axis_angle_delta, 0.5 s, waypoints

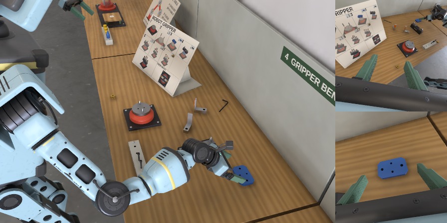R 617 -506 65, 73 -23 -64, -31 -95 -1, 110. L 466 393 370, 44 -69 -57, -84 -54 0, 60. Base. Camera -11 -1001 938, 43 65 -63, 83 -55 1

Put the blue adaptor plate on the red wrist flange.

right position: 4.3 -1.3 -4.7; rotation: -0.37 0.54 0.76 0.1
left position: 0.0 0.0 0.0; rotation: 0.32 0.93 -0.18 0.1
base: 0.0 0.0 0.0
